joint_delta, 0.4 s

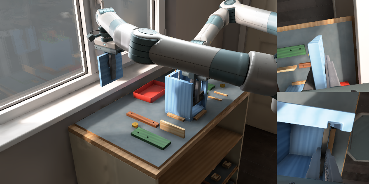R joints 97 26 -110 118 -93 72 7, 499 -77 109, 0 1 -100, -99 10 0, 11. L joints 101 21 -96 56 -80 94 -62, 776 203 281, 0 0 -100, 99 -11 0, 11. Torso joints 699. Base. Camera -33 1121 816, 52 -72 -45, -82 -57 -4

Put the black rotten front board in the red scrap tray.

R615515577500655574463489 L501500500499500501500489 T499
